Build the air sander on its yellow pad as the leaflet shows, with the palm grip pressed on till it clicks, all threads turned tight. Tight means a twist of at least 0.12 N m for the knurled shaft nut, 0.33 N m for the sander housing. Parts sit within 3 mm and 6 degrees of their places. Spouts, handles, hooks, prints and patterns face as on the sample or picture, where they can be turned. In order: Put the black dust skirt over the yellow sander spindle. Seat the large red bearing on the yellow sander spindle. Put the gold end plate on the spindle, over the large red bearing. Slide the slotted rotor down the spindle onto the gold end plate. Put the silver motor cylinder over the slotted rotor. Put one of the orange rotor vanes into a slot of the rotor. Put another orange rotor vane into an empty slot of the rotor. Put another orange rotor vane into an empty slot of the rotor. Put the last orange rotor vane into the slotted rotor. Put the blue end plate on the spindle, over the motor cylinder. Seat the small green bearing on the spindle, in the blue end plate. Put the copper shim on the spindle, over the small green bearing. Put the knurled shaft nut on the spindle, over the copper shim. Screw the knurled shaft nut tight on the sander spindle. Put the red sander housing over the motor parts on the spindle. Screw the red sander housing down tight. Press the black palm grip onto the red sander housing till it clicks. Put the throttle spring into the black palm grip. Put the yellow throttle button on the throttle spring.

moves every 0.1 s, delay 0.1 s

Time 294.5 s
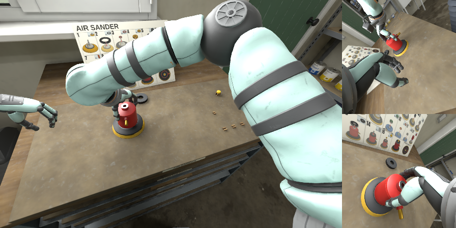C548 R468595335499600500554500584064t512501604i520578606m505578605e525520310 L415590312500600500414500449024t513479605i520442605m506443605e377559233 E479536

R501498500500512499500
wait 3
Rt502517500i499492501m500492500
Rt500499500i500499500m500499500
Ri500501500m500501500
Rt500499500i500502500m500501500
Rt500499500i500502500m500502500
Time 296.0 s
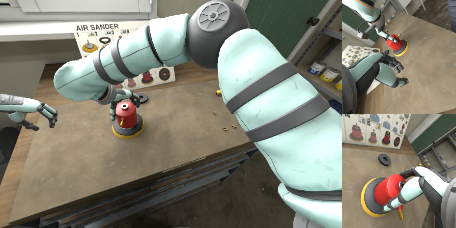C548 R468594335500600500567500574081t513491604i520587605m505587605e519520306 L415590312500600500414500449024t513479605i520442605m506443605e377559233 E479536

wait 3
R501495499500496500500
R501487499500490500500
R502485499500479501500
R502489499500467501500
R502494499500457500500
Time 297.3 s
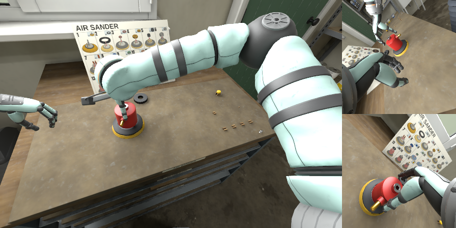C548 R468589335501600500464501593081t513491604i520587605m505587605e548525318 L415590312500600500414500449024t513479605i520442605m506443605e377559233 E479536

R502501500499447501500
R502502500499447501500
R501503500499447501500
R500504500499447501500
R500505499499447501500
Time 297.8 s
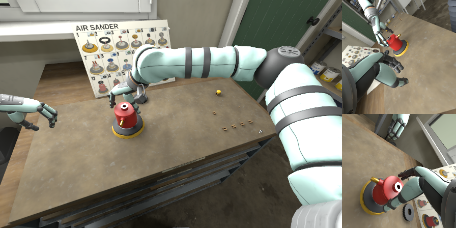C548 R468591335501600500402501518081t513491604i520587605m505587605e563540321 L415590312500600500414500449024t513479605i520442605m506443605e377559233 E479536

R501506499500446501500
R501505499500451501500
R500504498500462500500
R500502498500475500500
R501500498501489500500
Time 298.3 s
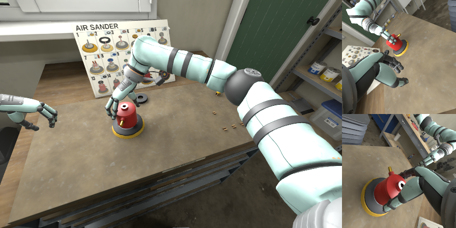C548 R468594335500600500426500433081t513492604i520587605m505587605e549553321 L415590312500600500414500449024t513479605i520442605m506443605e377559233 E479536

hold
hold
R501498499500500500500
hold
hold
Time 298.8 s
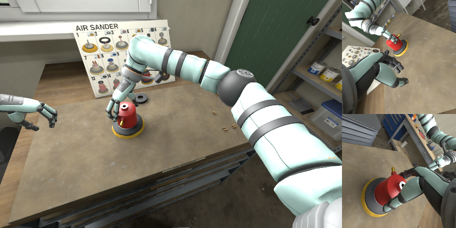C548 R468594335500600500433500426081t513492604i520587605m505587605e546553321 L415590312500600500414500449024t513479605i520442605m506443605e377559233 E479536

Rt500507501i500495500m501494500
Rt500513501i500490500m501489500
Rt500513500i500489500m500488500
Rt500497500i500489500m500488500
Rt500504501i500499501m500498500
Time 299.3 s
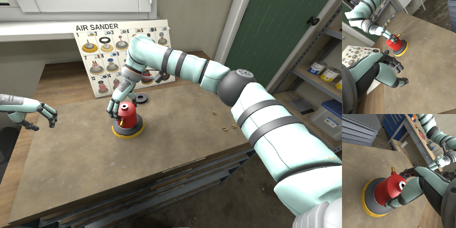C548 R468594335500600500433500426067t513499604i520578605m505579605e546553321 L415590312500600500414500449024t513479605i520442605m506443605e377559233 E479536

Rt501519501i499495501m500494500
Rt502534499i499490501m500490499
R502499500t502533498i499487500m500486498
Ri499485500m500485498
hold
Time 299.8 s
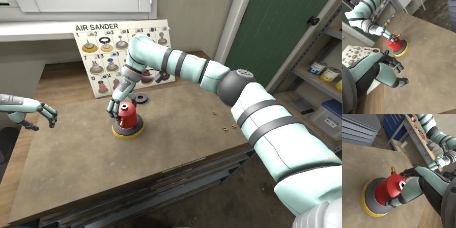C548 R468594335500600500433500426065t512501605i520578606m506579605e546553321 L415590312500600500414500449024t513479605i520442605m506443605e377559233 E479536

R501499498500508500500
R501499498500521500500e517496502
R501499499500533500500
R501499499500543500500
R501499499500548500500
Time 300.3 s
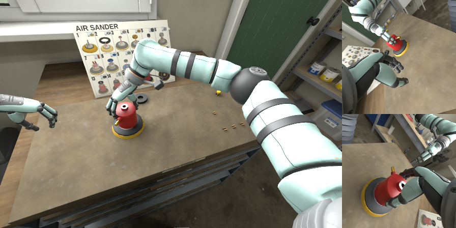C548 R468595335500600500410500456065t512501605i521578606m506578605e554551322 L415590312500600500414500449024t513479605i520442605m506443605e377559233 E479536

R500499499500549500500
R500499499500549500500
R500499499500549500500
R500499499500549500500t504530497i498485500
R500499499500549500500
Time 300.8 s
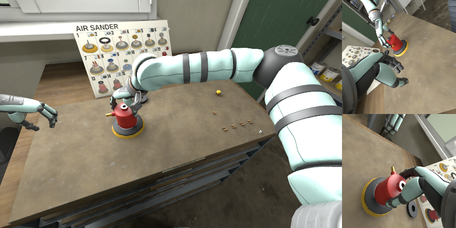C548 R467595335500600499411500546065t511501605i521578606m506578605e562537321 L415590312500600500414500449024t513479605i520442605m506443605e377559233 E479536

R500499499500550499500
R500499500500550499500e458480494
R500499500501550499500
R500499500501550499500
R500499500500549499500
